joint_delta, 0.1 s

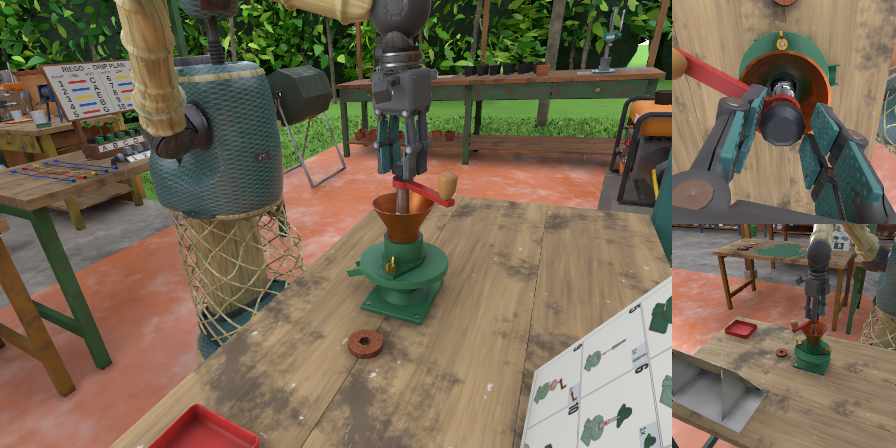R joints 139 17 28 79 -33 -71 -60, 859 -194 270, 1 0 -100, -99 11 -1, 42. Torso joints 505. Base. Camera 1207 -730 453, -63 66 -41, 74 66 -8

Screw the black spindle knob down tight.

R504501499506500501502500 B500500500
